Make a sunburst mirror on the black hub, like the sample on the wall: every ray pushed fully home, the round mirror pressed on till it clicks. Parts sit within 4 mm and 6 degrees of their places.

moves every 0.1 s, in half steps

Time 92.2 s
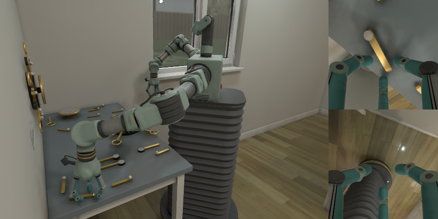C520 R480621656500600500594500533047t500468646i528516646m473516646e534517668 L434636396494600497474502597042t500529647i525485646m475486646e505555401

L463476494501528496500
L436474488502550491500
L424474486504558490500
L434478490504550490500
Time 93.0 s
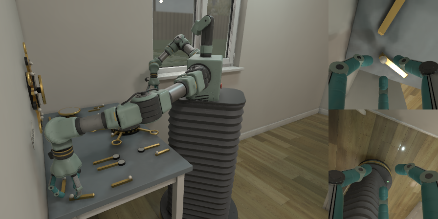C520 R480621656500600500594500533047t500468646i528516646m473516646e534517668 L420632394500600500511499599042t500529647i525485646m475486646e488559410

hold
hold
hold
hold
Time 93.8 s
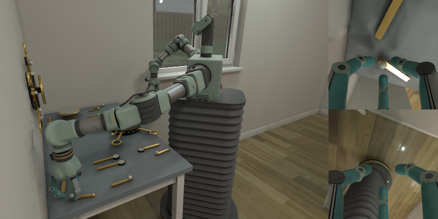C520 R480621656500600500594500533047t500468646i528516646m473516646e534517668 L419635395500600500517500598034t500523647i522487646m478488646e486560412

L500514503t500495500i496502500m504502500
L501506501499502501500t500495500i496502500m504502500
Lt500495500i496503500m504502500
Lt500495500i496503500m504502500
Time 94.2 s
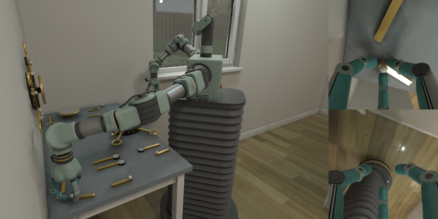C520 R480621656500600500594500533047t500468646i528516646m473516646e534517668 L419637395500600500519500598023t500517647i517490646m483490646e486561412

Lt500495500m504502500
Lt500495500i496502500m504502500
Lt500495500i496502500m504502500
L501494501t500495500i496502500m504503500
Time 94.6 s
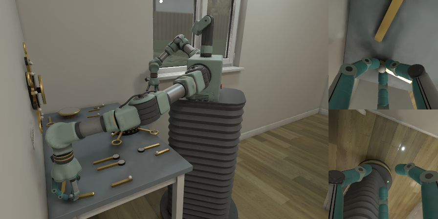C520 R480621656500600500594500533047t500468646i528516646m473516646e534517668 L419637395500600500519500598013t500512647i513492647m486492647e486561412

L503482503t500499500i496502500m500501500
L503470503t500496498i497502498m504503498
L506452511500496500500t500491495i490506494m511507493
L512442526500488500500t500485492i484510490m518510489
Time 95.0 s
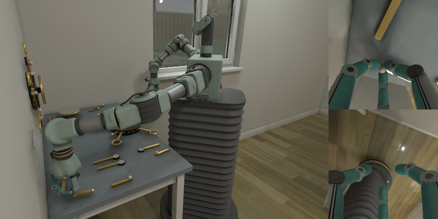C520 R480621656500600500594500533047t500468646i528516646m473516646e534517668 L419632395500600500518500598010t500510647i512493646m487493646e486560411

L524444564500470500500t500484491i483511489m520511488
L536458604500454500500t500485492i483510489
L547476640500438500500t500486492m518511489
L554488660500430500500
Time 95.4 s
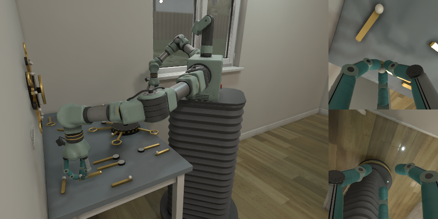C520 R480621656500600500594500533047t500468646i528516646m473516646e534517668 L424626412500600499492501600009t500509646i511493646m488493646e493556406

L559494669501424499500
L558496674501422499500
L558496674501422499500
L558498674500422500500
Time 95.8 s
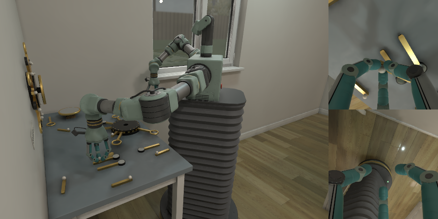C520 R480621656500600500594500533047t500468646i528516646m473516646e534517668 L433626441500600499450501587009t500509646i511493646m488493646e494557406

L559498672501422501500e450514533
L559498672501420501500e439518542
L559498672503420500500e427528556
L557498671501422499500
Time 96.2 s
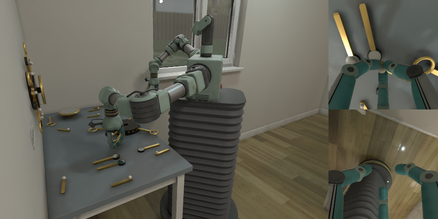C520 R480621656500600500594500533047t500468646i528516646m473516646e534517668 L443626469500600499418500557009t500509646i511493646m488493646e486559412

L556502667501424499500
L552506655500428500500
L542518622500442500500
L531528586500460500500
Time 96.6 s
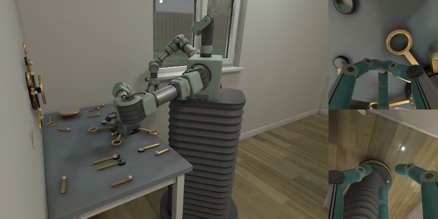C520 R480621656500600500594500533047t500468646i528516646m473516646e534517668 L450628494500600499402500522009t500509646i511493646m488493646e472567426

L517534544501478499500
L510530519
L503520503
L501508499501500501500
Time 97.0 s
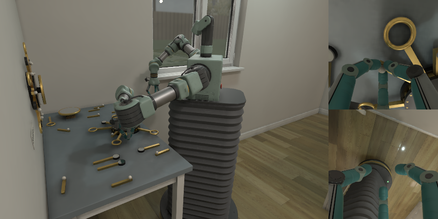C520 R480621656500600500594500533047t500468646i528516646m473516646e534517668 L452633498501600500401501515009t500509646i511493646m488493646e470572430

hold
hold
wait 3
L503498497
hold
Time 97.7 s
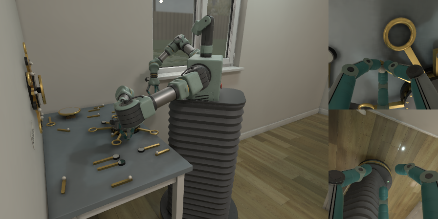C520 R480621656500600500594500533047t500468646i528516646m473516646e534517668 L452633498500600500401500515009t500509646i511493646m488493646e470572430

hold
L501498499
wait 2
L497498500501512499500
L493498505501524499500
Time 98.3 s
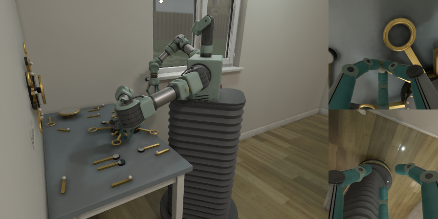C520 R480621656500600500594500533047t500468646i528516646m473516646e534517668 L451633497501600500402500518009t500509646i511493646m488493646e470572430

L493498507501524499500
L496500510
L498502511
L499504513
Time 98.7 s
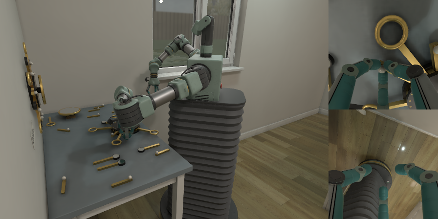C520 R480621656500600500594500533047t500468646i528516646m473516646e534517668 L450633499501600501404501527009t500509646i511493646m488493646e469572431

L499504510
L501504508
L501502508i482509489m519511488
L499500513
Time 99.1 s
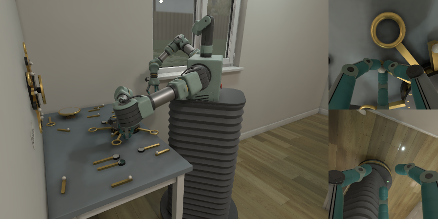C520 R480621656500600500594500533047t500468646i528516646m473516646e534517668 L450634501501600501404501527009t500509646i511493646m488492646e468573433

L497498519
L496496523
L496494526
L496496526
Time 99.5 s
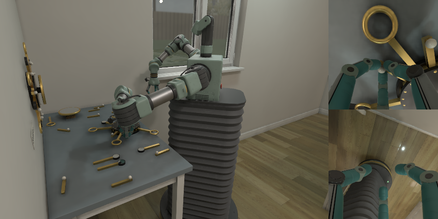C520 R480621656500600500594500533047t500468646i528516646m473516646e534517668 L449634505501600501404501527009t500509646i511493646m488492646e466573436

L496496523
L497498519
hold
hold
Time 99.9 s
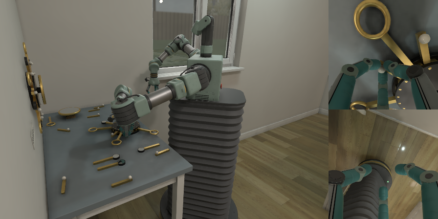C520 R480621656500600500594500533047t500468646i528516646m473516646e534517668 L448634508501600500404501527009t500509646i511493646m488492646e464574439

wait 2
Lt500493497i490504495m510506495
Lt500499500i499500500m501500500
Lt500502500i501499500m499499500
Lt500503500i502499500m498499500
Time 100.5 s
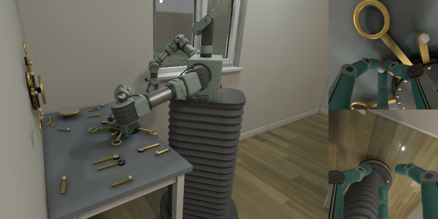C520 R480621656500600500594500533047t500468646i528516646m473516646e534517668 L448634508501600501404501527013t500511647i514492647m487491647e464574439

Lt500504499i503499499m497499499
Lt500510500i506496500m492497500
Lt500518500i515491499m485493500
Lt500523500i519489500m481490500
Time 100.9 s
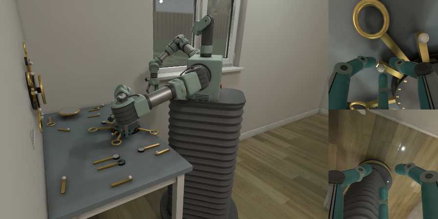C520 R480621656500600500594500533047t500468646i528516646m473516646e534517668 L448634508501600500404501527035t500525647i523487646m477487646e464574439

Lt500517500i513493500m487493500
Lt500511500
Lt500510501
Lt500509501
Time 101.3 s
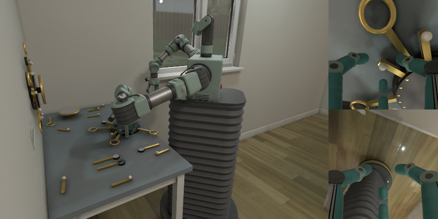C520 R481621656500600500594500533047t500468646i528516646m473516646e534517668 L449634508501600500404501527057t500535645i532481646m468481646e464574439

Lt500509501
L499498499
L499492499t500508502
L499484499t500508502
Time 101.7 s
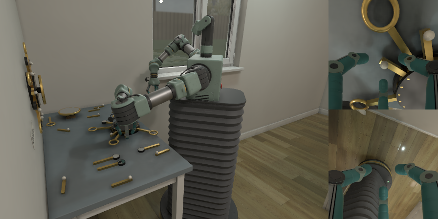C520 R481621656500600500594500533047t500468646i528516646m473516646e534517668 L449633508501600500404501527060t500539646i532481646m468481646e464574439

L501474496
L508466488500496500500
L525466469500488500500t500497500
L545472443500476500500t500495499
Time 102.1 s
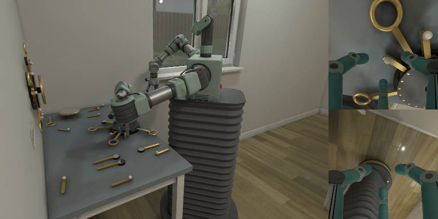C520 R480621657500600500594500533047t500468646i528516646m473516646e534517668 L450629505501600501403501523062t500542647i532481646m468481646e464571437

L566482417500464500500t500495499
L580490397500456500500
L585498388500452500500t500498500
L584502390499452501500t500499500
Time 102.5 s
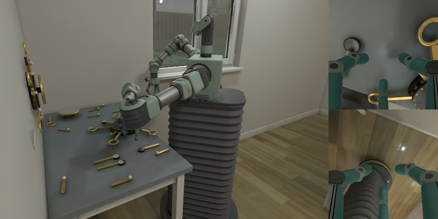C520 R481621656500600500594500533047t500468646i528516646m473516646e534517669 L463627489500600501400500499059t500538646i532481646m468481646e476570422

L573508405499460501500
L557514430500470500500
L536518457500482500500
L517518481
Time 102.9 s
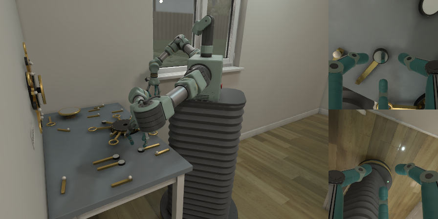C520 R481621656500600500594500533047t500468646i528516646m473516646e534517668 L472630478500600501402500482059t500538646i532481646m468481646e490566410

L507512493
hold
hold
hold
L504520498499498499500t500496500i497502500m503502500
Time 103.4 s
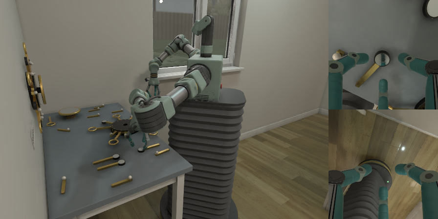C520 R480621656500600500594500533047t500468646i528516646m473516646e534517668 L472631477500600501402500481059t500538646i532481646m468481646e491567409

L504538496t500495500i496502500m504502500
L504546496
L503534497t500495500i496502500m504502500
L501518499t500495500i496502500m504502500
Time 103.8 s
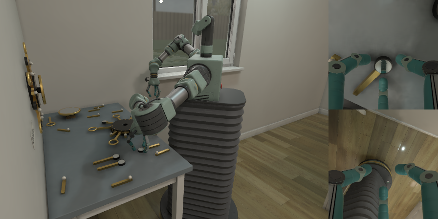C520 R480621656500600500594500533047t500468646i528516646m473516646e534517668 L472638476500600500402500480050t500533646i528484646m471483646e491569410

Lt500495500
Lt500496500i497502500m503502500
Lt500495500i497502500m503502500
Lt500495500i497502500m503502500
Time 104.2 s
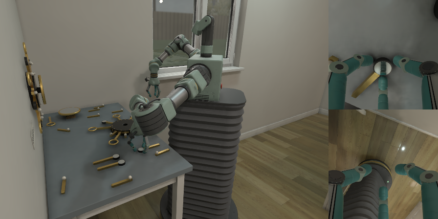C520 R481621656500600500594500533047t500468646i528516646m473516646e534517668 L472638477500600500402500480041t500528646i525486646m475485646e491569410

Lt500495500i497502500m503502500
Lt500495500i497502500m503502500
L506500500t500495500i497502500m503502500
L506488500t500495500i497502500m503502500
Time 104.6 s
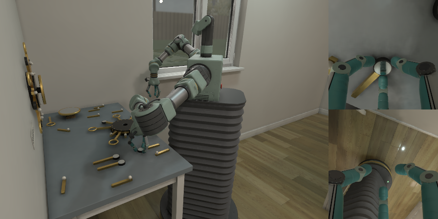C520 R480621656500600500594500533047t500468646i528516646m473516646e534517668 L472638476500600500402500480034t500524647i522487646m478487646e491569410

L503474500t500497499i497502499m503502499
L495454503t500492496i490506495m510506495
L479442508500496500500t500487493i483510491m517510491
L446446522500492500500t500485493i481511490m518511490
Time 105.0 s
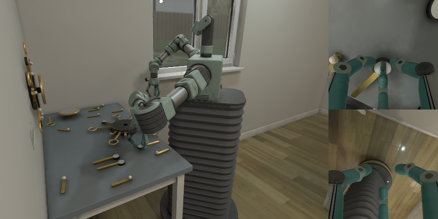C520 R480621656500600500594500533047t500468646i528516646m473516646e534517668 L471633477500600500402500480031t500522646i521488646m479488646e490567410

L414458534500488500500t500486494i482510491m518510491
L382474546500484500500
L364486554500480500500m517510492
L356494557500478500500
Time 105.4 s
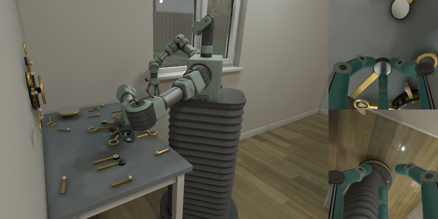C520 R480621656500600500594500533047t500468646i528516646m473516646e534517668 L454627483501600500404500472030t500521646i520488646m479488645e480569418

L355498559500480500500
L355498556500480500500
L355498556499480501500
L359500554500480503500
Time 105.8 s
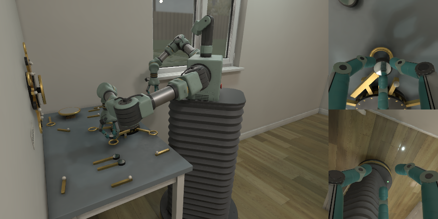C520 R480621656500600500594500533047t500468646i528516646m473516646e534517668 L429628493502600500408502461030t500521646i520488646m479488645e467571434

L369506552500482503500
L398520540500484503500
L428532527
L463536512
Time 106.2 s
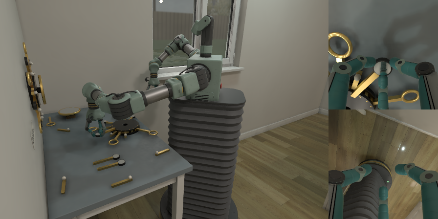C520 R480621657500600500594500533047t500468646i528516646m473516646e534517668 L410630501502600500412501452030t500521646i520488646m479488645e458572449

L486532504500498503500
L497520500
L501508499
hold
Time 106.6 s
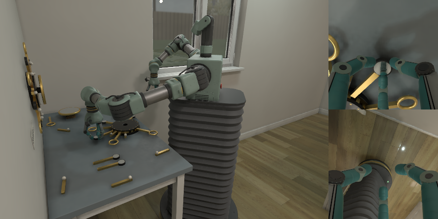C520 R481621656500600500594500533047t500468646i528516646m473516646e534517669 L408635501501600500413501451030t500521646i520488646m479488645e458574451

hold
L495496506500504500500
L487496512500506500500
L488496516
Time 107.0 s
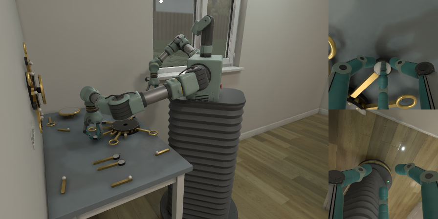C520 R480621656500600500594500533047t500468646i528516646m473516646e534517669 L406635503501600500412501453030t500521646i520488646m479488645e457574452

L497498513
L508502509
L512504508
L510506506
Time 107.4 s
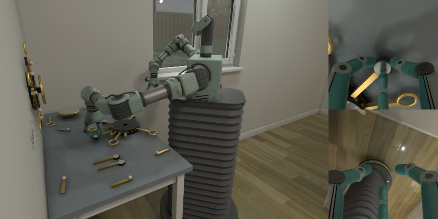C520 R480621656500600500594500533047t500468646i528516646m473516646e534517668 L407635505501600500411501454030t500521646i520488646m479488645e456574454

L509504505
L510502506
L512498508
L515496513
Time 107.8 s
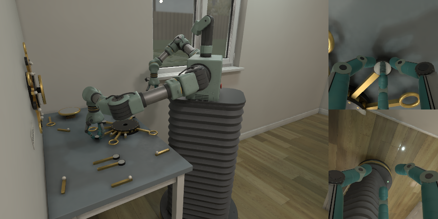C520 R480621656500600500594500533047t500468646i528516646m473516646e534517668 L408636506501600500411501454030t500521646i520488646m479488645e457575454

L518494516
L522494520
L522496520
L519498517t500487494i481509491m518509492
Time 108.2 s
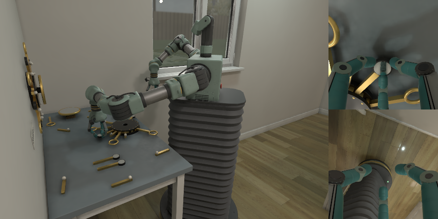C520 R480621656500600500594500533047t500468646i528516646m473516646e534517669 L411636509501600500411500454030t500521646i520488646m479488645e457575455

L515498513
hold
hold
L506498502500502500500
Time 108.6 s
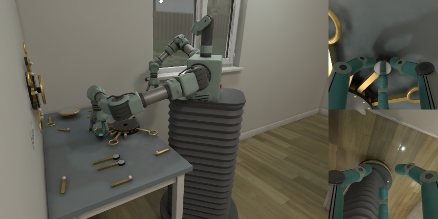C520 R480621656500600500594500533047t500468646i528516646m473516646e534517668 L412636510501600500412500453030t500522646i520489646m480488645e456575455

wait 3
L503496500500500500500
hold
hold
L503498500
hold
hold
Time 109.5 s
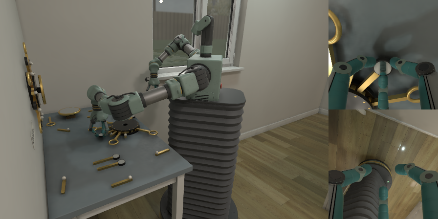C520 R480621656500600500594500533047t500468646i528516646m473516646e534517669 L412636510500600500411500454030t500522646i520489646m480488645e456575455

hold
L503496500
Rt500503500i497498500m502498500 Lt500490496i486506494m512506495
R503500500i495497499m505497499 L504496501t500497499i496502499m504502499
R503504500i498499500m502499500 L504498501t500501500i501500500m499500500
R503506500t500504499i494497498m506497498 L504498501t500502500i502499500m498499500
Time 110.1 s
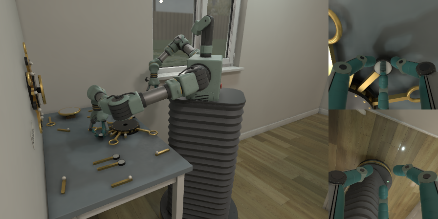C520 R480622656500600500594500533041t500471646i524514646m476514646e534517669 L412635510500600500411500454033t500524647i522489646m478488646e456575455

R503506500t500500501i501500501m499500501 L504494501t500503500i502498500m497498500
L503482500t500504500i503497500m496497500
R503500497t500498501 L501466499t500507499i505497500m496497500
Rm499501500 L501448499i504497500
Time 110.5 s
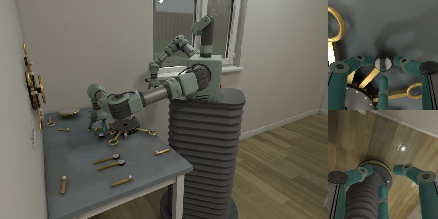C520 R481623657500600500594500533041t500471647i525514647m475514647e534518669 L413633511500600500411500454044t500530646i526486646m474485646e456574455

R503498497 L501438499t500503500
L501440499m499499501
L501450499m499499501
L503468497
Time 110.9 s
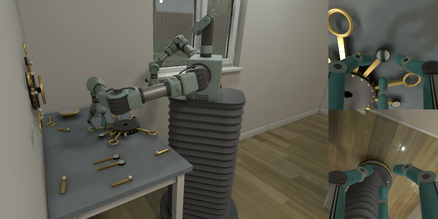C520 R481623656500600500594500533042t500471647i525514647m475514647e534518669 L413624511500600500411500454048t500532646i527484646m473484647e455569454

hold
hold
L501498499
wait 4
R501498499
hold
hold
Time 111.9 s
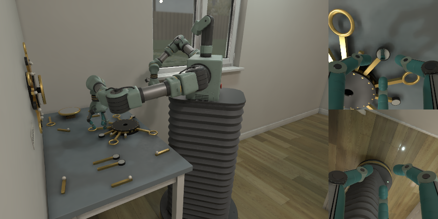C520 R480623657500600500594500533042t500471647i525514647m475514647e534518669 L412623511500600500411500454048t500532646i527484646m473484647e455568454

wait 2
B500499504
B500497510
B500494517
B500491523
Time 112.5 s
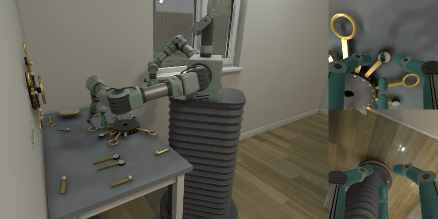C520 R478623655500600500594500535042t500471647i525514647m475514647e531518669 L413623508500600500412500452048t500532646i527484646m473484647e457568453

R501498501 B500489530
B500487537
B500484543
B500482549
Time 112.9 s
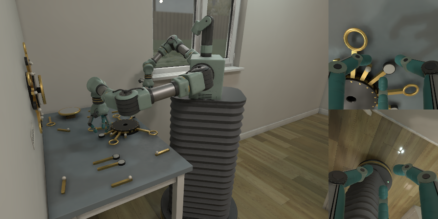C520 R467623652500600500590500544042t500471647i525514647m475514647e519518670 L418623498500600500418500443048t500532646i527484646m473484647e467568448

B500480555
B500479560
B500476565
B501475570
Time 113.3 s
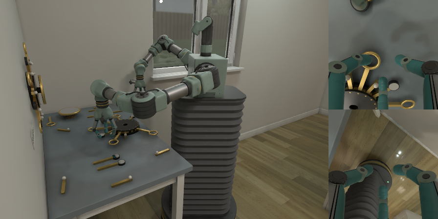C520 R452623643500600500581500558042t500471647i525514647m475514647e499518669 L428623483500600500428500431048t500532646i527484646m473484647e485568442

B501473575
B501472579
B501471582
B501470585
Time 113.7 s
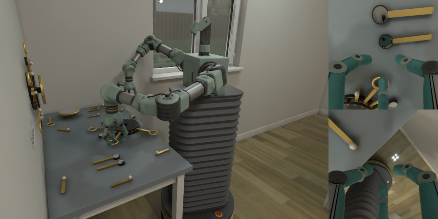C520 R433623627500600500567500575042t500471647i525514647m475514647e474518663 L444623466501600500445500417048t500532646i527484646m473484647e509568438

B501469587
B501468589
B502467590
B502467591
